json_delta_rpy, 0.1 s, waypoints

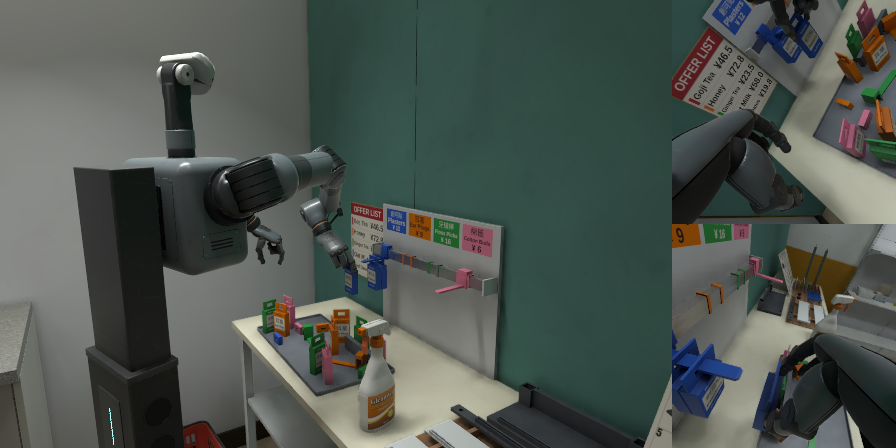R 586 -45 248, 33 -15 -93, -49 -87 -4, 31, tips 17 13 124, 26 75 125, 6 45 63, -13 42 57. L 541 278 231, 13 12 -98, -70 71 -1, 28, tips 17 -16 124, 26 -76 125, 6 -44 75, -13 -40 66. Base. Camera -526 -975 667, 74 65 -18, 66 -75 -2

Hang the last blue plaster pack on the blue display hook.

{"right": {"position": {"x": 12.8, "y": -4.4, "z": 1.2}, "rotation": {"roll": 0.0, "pitch": -0.1, "yaw": 2.1}, "grip": 0.17, "thumb": {"thumb_x": 1.9, "thumb_y": 11.1, "thumb_z": -1.1}, "index": {"index_x": -1.0, "index_y": -10.7, "index_z": -1.9}, "middle": {"middle_x": 0.0, "middle_y": 0.0, "middle_z": -0.1}, "ring": {"ring_x": 0.2, "ring_y": -0.4, "ring_z": 0.3}}, "left": {"position": {"x": 0.8, "y": 0.1, "z": -0.3}, "rotation": {"roll": 0.0, "pitch": -0.1, "yaw": 0.0}, "grip": 0.30, "thumb": {"thumb_x": -0.1, "thumb_y": -0.1, "thumb_z": 0.0}, "index": {"index_x": 0.4, "index_y": -0.5, "index_z": -0.1}, "middle": {"middle_x": 0.0, "middle_y": 0.0, "middle_z": 0.1}, "ring": {"ring_x": -0.3, "ring_y": -0.5, "ring_z": -0.8}}, "base": {"forward": 0.1, "left": 0.0, "turn_left": 0.0}}
